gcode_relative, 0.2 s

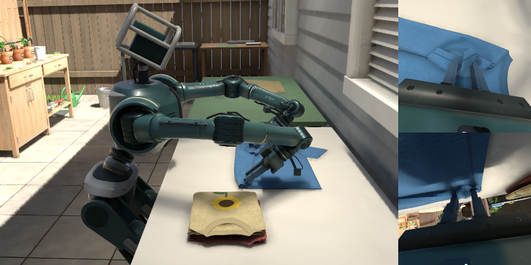R 405 -165 832, -77 -1 -64, 0 -100 1, 27. L 444 162 832, -71 0 -70, 0 100 0, 27. Base. Camera 355 -1453 1387, -9 95 -30, 100 8 -3

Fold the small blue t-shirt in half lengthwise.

T1 G91 G1 X0.4 Y-2.3 Z1.1 A0.1 B-0.2 C0.4 S35.9
T2 G91 G1 X1.0 Y0.2 Z0.0 A-0.2 B0.0 C0.0 S36.2
